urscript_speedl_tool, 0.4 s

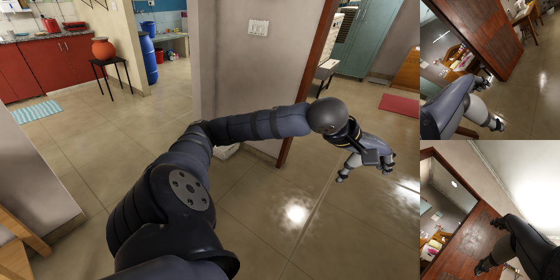R 603 87 -76, 80 26 54, 21 -97 15, 96, tips 15 -12 123, 21 104 125, 4 107 125, -13 107 122, -28 104 102. L 377 357 322, 24 97 1, -97 24 -9, 91, tips 14 6 124, 21 -100 126, 4 -99 125, -13 -100 122, -28 -100 105. Base. Head 70 38. Camera 581, 0 61 79, 100 0 0

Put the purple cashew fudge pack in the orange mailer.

speedl(in_tool([-0.002, 0.000, 0.000, 0.00, 0.00, 0.00]), a=5) # right
rq_move(0) # right
set_thumb([0.000, 0.000, 0.000]) # right
set_index([0.000, 0.000, 0.000]) # right
set_middle([0.000, 0.000, 0.000]) # right
set_ring([0.000, 0.000, 0.000]) # right
set_little([0.000, 0.000, 0.000]) # right
speedl(in_tool([0.000, -0.001, 0.002, 0.00, 0.00, 0.00]), a=5) # left
rq_move(15) # left
set_thumb([0.000, 0.000, 0.000]) # left
set_index([0.000, 0.000, 0.000]) # left
set_middle([0.000, 0.000, 0.000]) # left
set_ring([0.000, 0.000, 0.000]) # left
set_little([0.000, 0.000, 0.000]) # left
set_base([-0.002, 0.000, -0.193])
set_head([0.00, 0.00])
